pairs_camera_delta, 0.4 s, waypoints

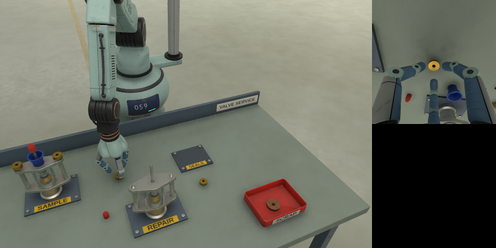R -239 158 976, 0 80 61, 100 -1 1, 40, tips 0 -28 146, 24 14 147, -24 14 147. Base. Camera 1566, 0 -79 -61

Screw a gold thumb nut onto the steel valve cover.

position x=+2 y=+22 z=+17 grip=-1 thumb thumb_x=+0 thumb_y=+0 thumb_z=+0 index index_x=+0 index_y=+0 index_z=+0 middle middle_x=+0 middle_y=+0 middle_z=+0 | base forward=+0 left=+0 turn_left=+0.0
